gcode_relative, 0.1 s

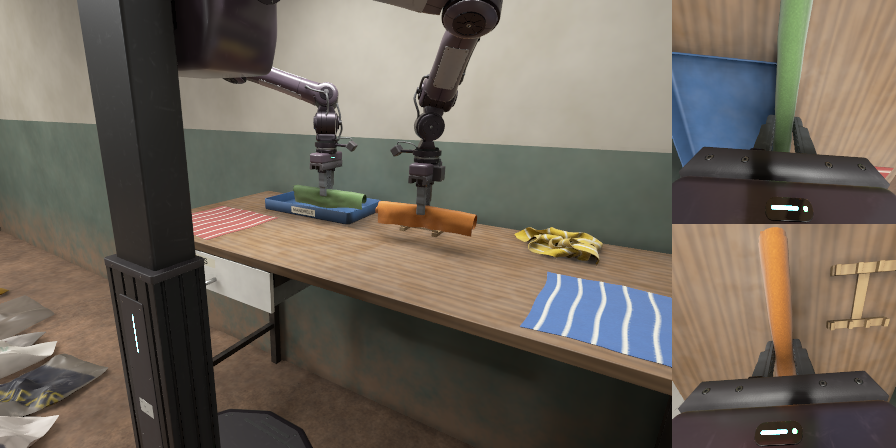R 440 -334 952, 0 0 -100, 100 1 0, 24. L 480 2 952, 0 0 -100, -100 0 0, 25. Base. Camera -511 -698 1202, 80 53 -28, 56 -83 0

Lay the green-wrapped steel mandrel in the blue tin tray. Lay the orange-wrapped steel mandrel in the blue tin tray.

T1 G91 G1 X0.0 Y0.0 Z0.0 A0.0 B0.0 C0.0 S0.0
T2 G91 G1 X0.0 Y0.0 Z0.0 A0.0 B0.0 C0.0 S0.0
M100 (base) 2.8 3.6 0.0
